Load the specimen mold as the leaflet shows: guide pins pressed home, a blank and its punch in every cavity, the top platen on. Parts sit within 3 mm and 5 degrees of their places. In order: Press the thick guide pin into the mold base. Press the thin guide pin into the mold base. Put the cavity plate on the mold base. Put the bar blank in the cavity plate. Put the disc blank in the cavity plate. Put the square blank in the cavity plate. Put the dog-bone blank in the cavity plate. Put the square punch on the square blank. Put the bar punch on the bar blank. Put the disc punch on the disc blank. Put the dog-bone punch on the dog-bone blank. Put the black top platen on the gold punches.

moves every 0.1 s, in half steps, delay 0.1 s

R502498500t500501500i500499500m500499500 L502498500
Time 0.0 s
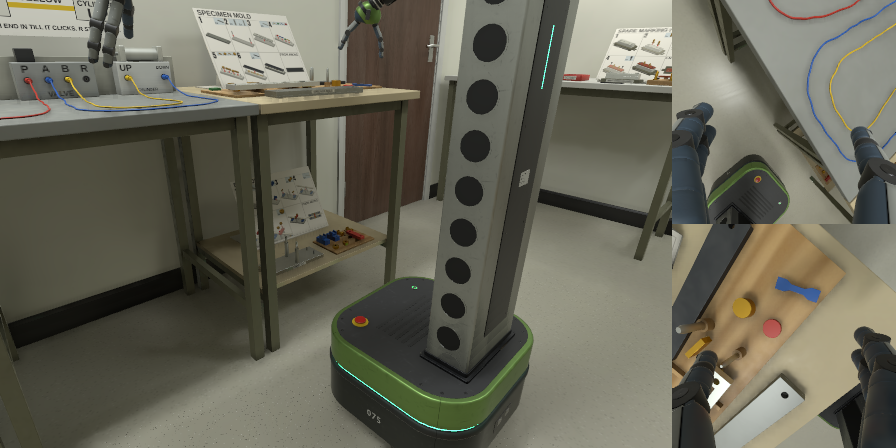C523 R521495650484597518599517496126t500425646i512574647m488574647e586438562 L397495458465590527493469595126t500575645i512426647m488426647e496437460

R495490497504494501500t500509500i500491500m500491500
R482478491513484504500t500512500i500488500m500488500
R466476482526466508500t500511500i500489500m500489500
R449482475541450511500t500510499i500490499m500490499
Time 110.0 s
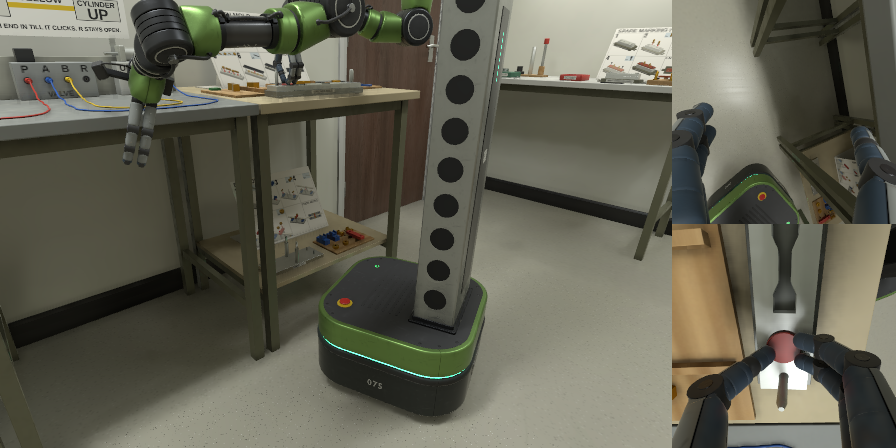C523 R462516576500600503571502429017t500483645i512517647m488517647e555481589 L404537446458590515464469588126t500575645i512426647m488426647e498479479

Rt500492500i500506500m500507500
Rt500491501i500507500m500507500
Rt500495500i500504500
Rm500502500
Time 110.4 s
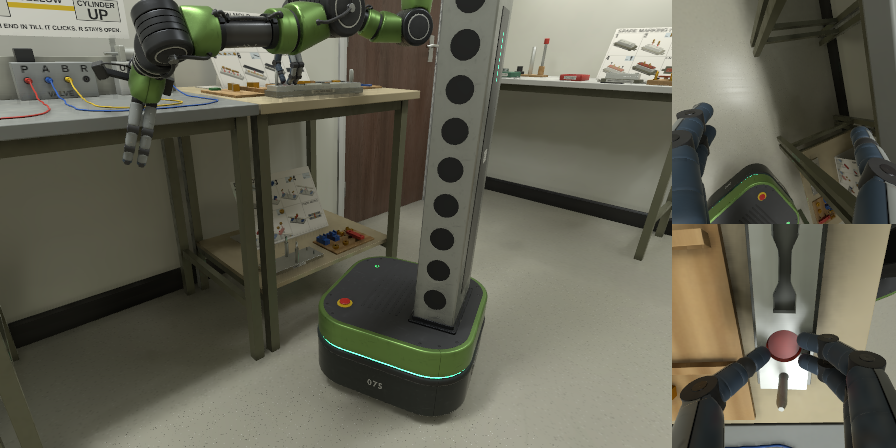C523 R462516576500600503571502429030t500476645i512523647m488523647e555481589 L404537446458590515464469588126t500575645i512426647m488426647e498479479

hold
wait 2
R502476500i500499500m500499500
R498448502500500502500t500504499i500497499m500497499
R485414509499500514500t500501500i500499500m500499500
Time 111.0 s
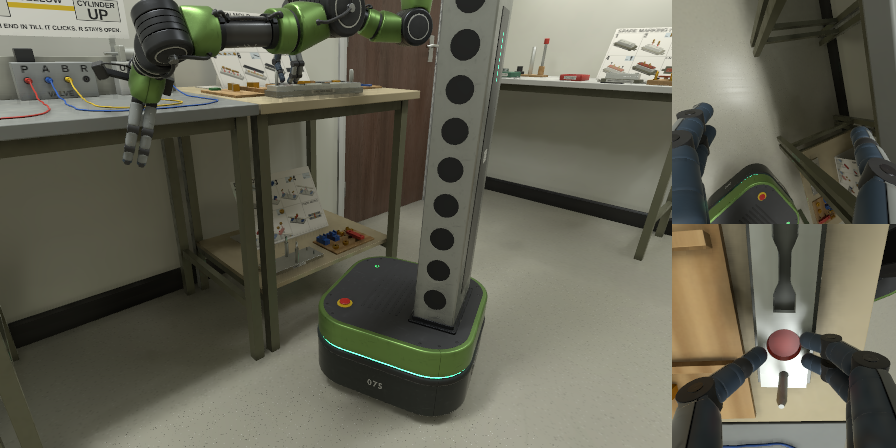C523 R462515576500600503571502429031t500475645i512523646m488524646e555481589 L404537446458590515464469588126t500575645i512426647m488426647e498479479

R468398516495502529500t500504499i500497499m500497499
R440402529494504548500t500501501i500499501m500499501
R416422542495504562500t500502500i500498500m500498500
R396452552495504564500t500500501i500500501m500500501
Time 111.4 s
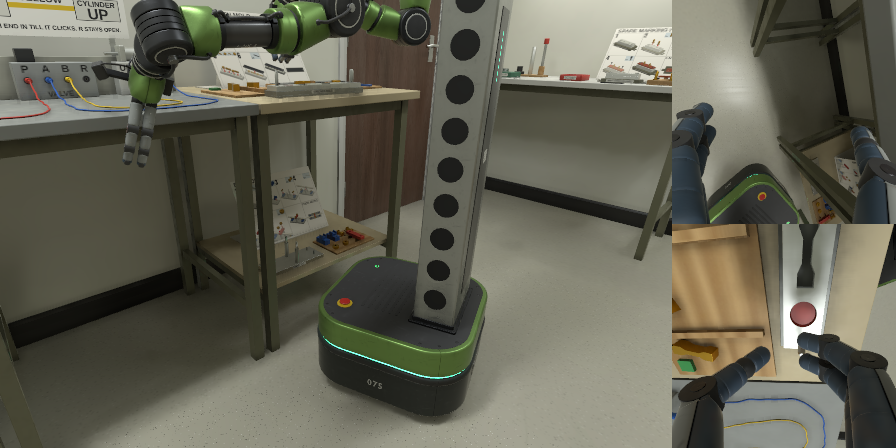C523 R453498580477597501567516428026t500478645i512521646m488521646e554481589 L404537446458590515464469588126t500575645i512426647m488426647e498479479

R382474554499506559500
R374490557499506541500
R368496557500506522500
R364500557501508496500
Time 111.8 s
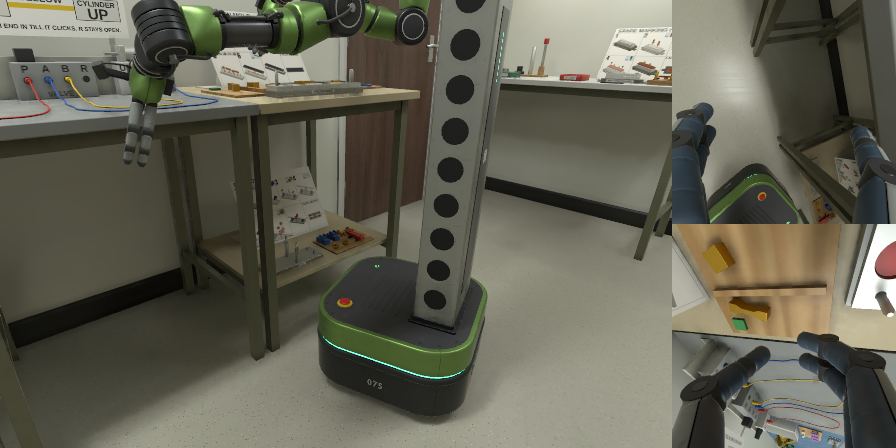C523 R432495589454589501559531426026t500478645i512521647m488522647e549480589 L404537446458590515464469588126t500575645i512426647m488426647e498479479

R364504557501508473500
R368514557500508453500
R375526553498506442500
R398548545496504442500
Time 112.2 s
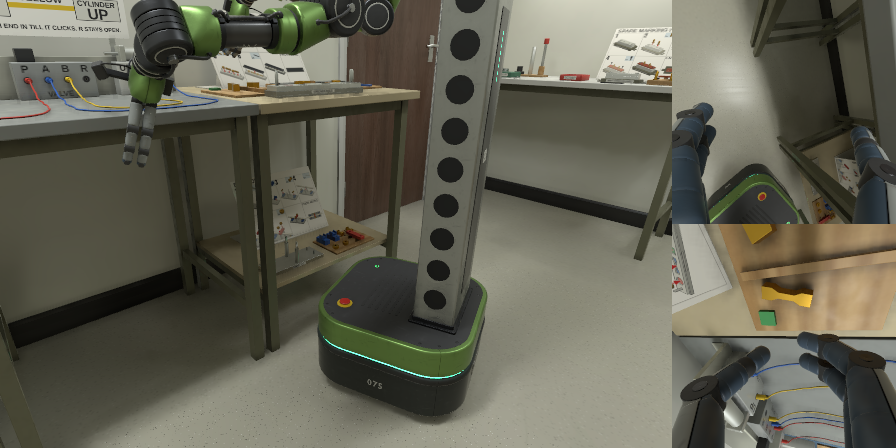C523 R412497597469595503561522423026t500478646i512521647m488522647e528474588 L404537446458590515464469588126t500575645i512426647m488426647e498479479

R423570534497504448500
R453582523497504462500
R476578513498502478500
R493560505
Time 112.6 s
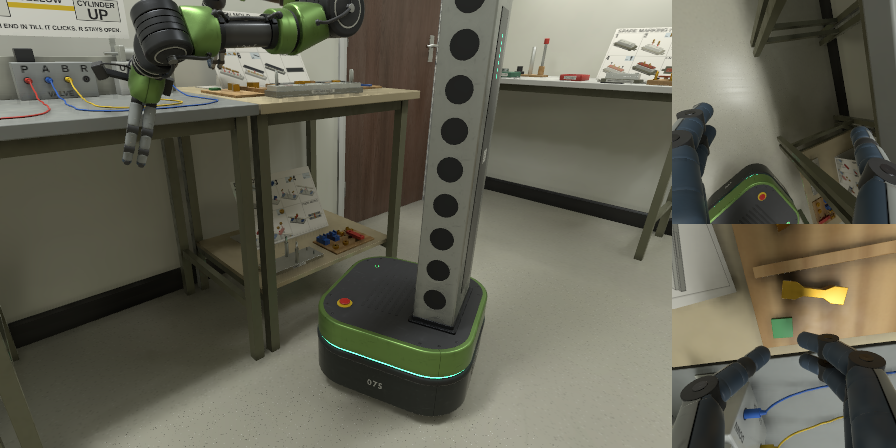C523 R400508602497600501562502422026t500478646i512521647m488522647e501457590 L404537446458590515464469588126t500575645i512426647m488426647e498479479

hold
R502514502
hold
hold
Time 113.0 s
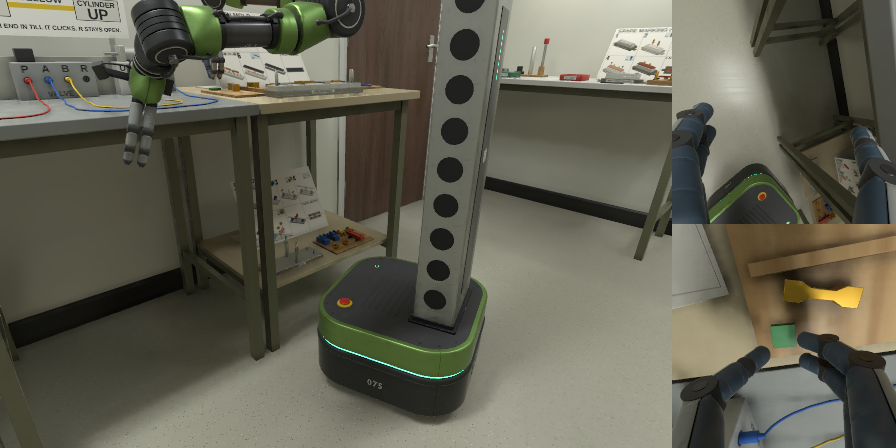C523 R399514603500600500562501422026t500478646i512521647m488522647e497454590 L404537446458590515464469588126t500575645i512426647m488426647e498479479

hold
R502508502
R503518504
R503526504
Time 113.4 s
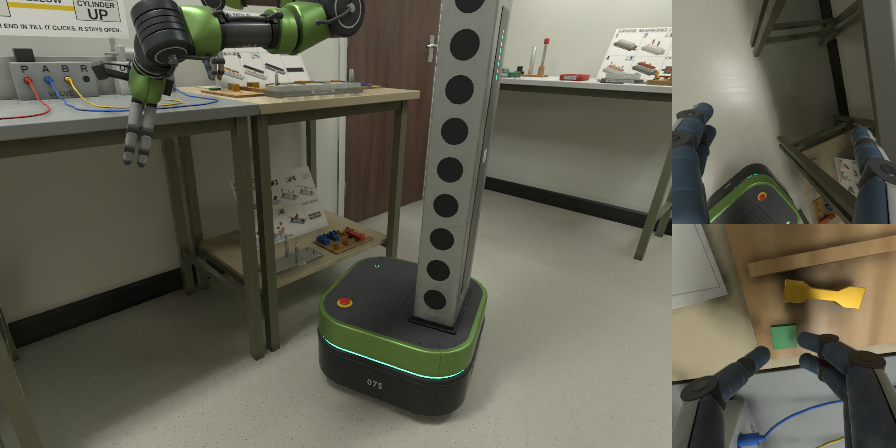C523 R399516603500600501562501422026t500478646i512521647m488522647e497453590 L404537446458590515464469588126t500575645i512426647m488426647e498479479

R505530503
R504528501
R504524501
hold
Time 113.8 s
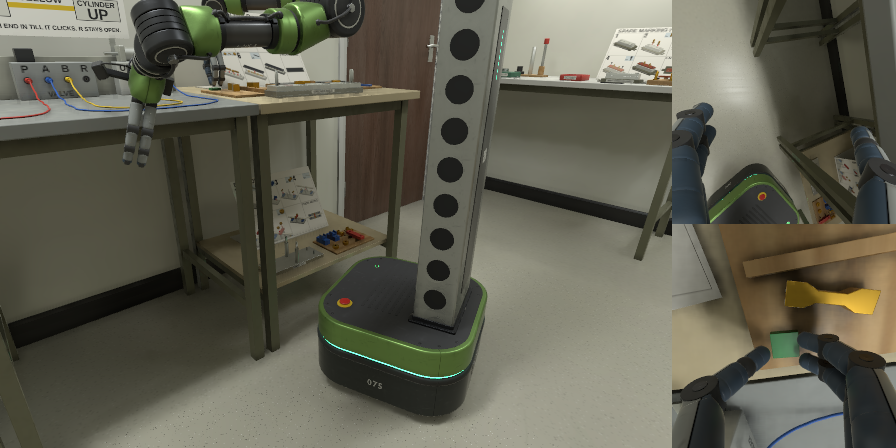C523 R399520603500600501562501422026t500478646i512521647m488522647e497453591 L404537446458590515464469588126t500575645i512426647m488426647e498479479

R502506500
hold
hold
hold
Rt500504500i500495500m500495500
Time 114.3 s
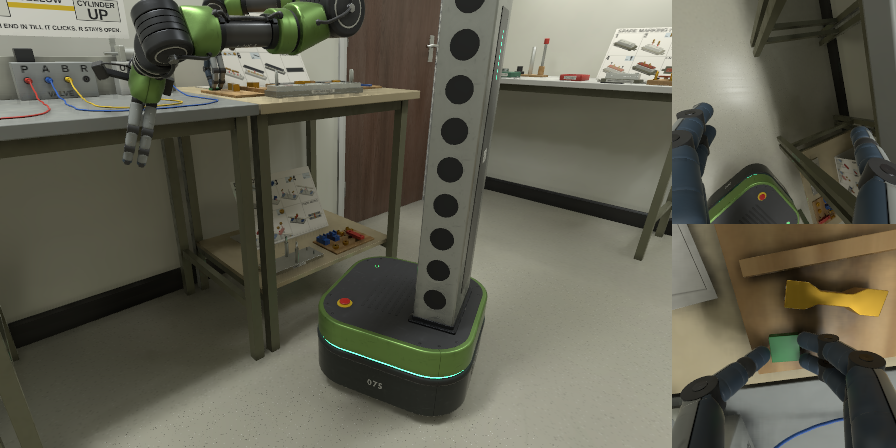C523 R399522603499600501562501422026t500478646i512521647m488522647e496453591 L404537446458590515464469588126t500575645i512426647m488426647e498479479

Rt500505500i500494500m500494500
Rt500505500
Rt500505500i500494500m500494500
Rt500505500i500494500m500494500
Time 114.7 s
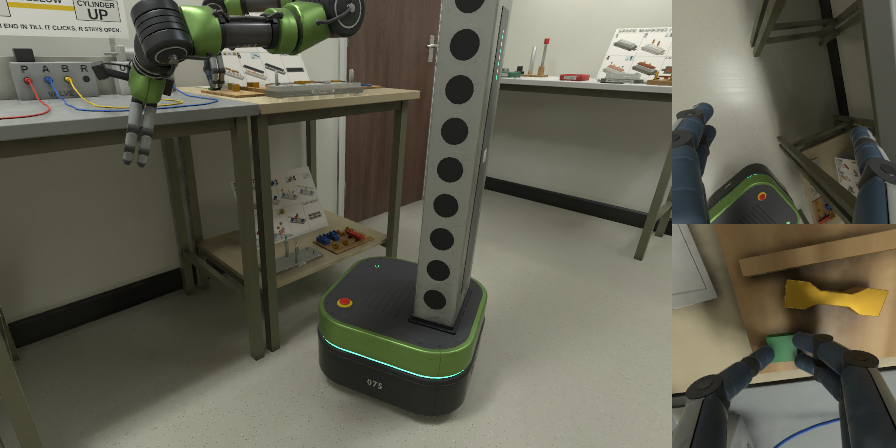C523 R399522603499600501562501422017t500483646i512516647m488517647e496453591 L404537446458590515464469588126t500575645i512426647m488426647e498479479

Rt500505500i500494500m500494500
Rt500500499i500493499m500494499
Rt500504498i500496498m500496498
Rt500509496i500493497m500494497
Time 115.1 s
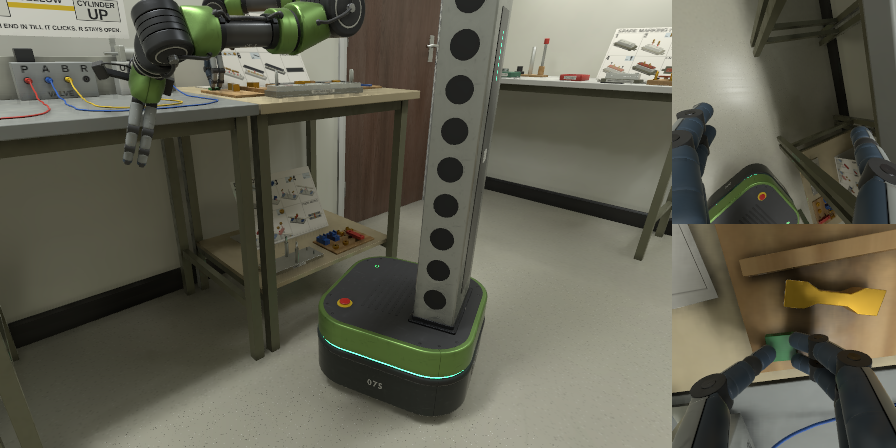C523 R399521603499600501562501422013t500483646i512513648m488513648e496453590 L404537446458590515464469588126t500575645i512426647m488426647e498479479

Rt500514495i500491496m500492496
Rm500491496
R504496501
R504490501
R502482502
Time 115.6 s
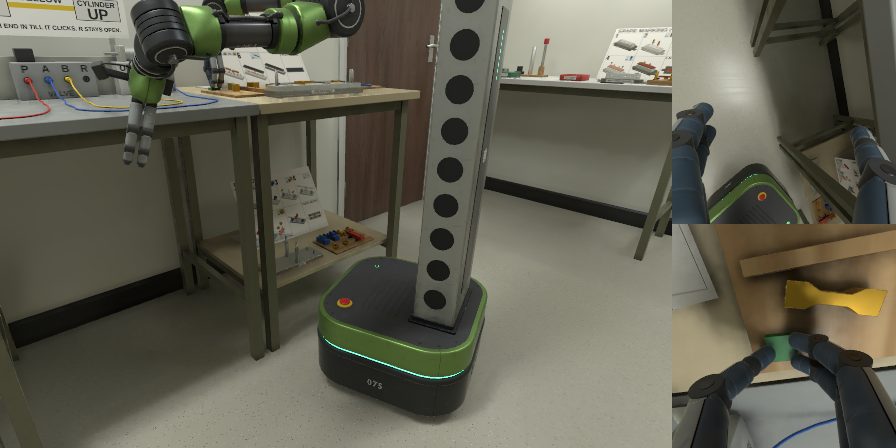C523 R399521603500600501562501422013t500483646i512513647m488513647e497453591 L404537446458590515464469588126t500575645i512426647m488426647e498479479

R502476502
R502472502
R504472501
R502476500
